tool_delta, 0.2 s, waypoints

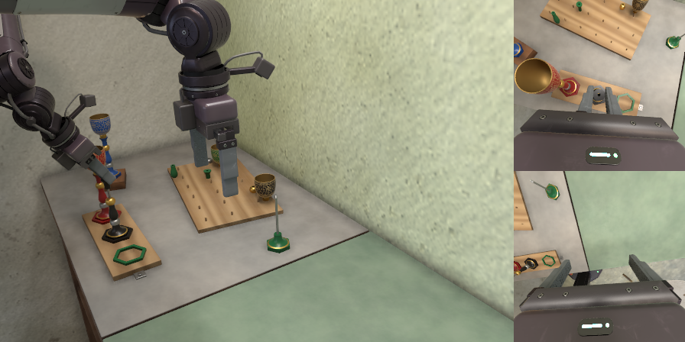R -81 295 651, 0 100 0, 43 0 -90, 110. L -354 424 946, 39 86 34, 66 0 -75, 21. Base. Camera 1406, -3 42 91, 100 6 0

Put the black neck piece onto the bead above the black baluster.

R500500500 L494501510500500500494 B500500500
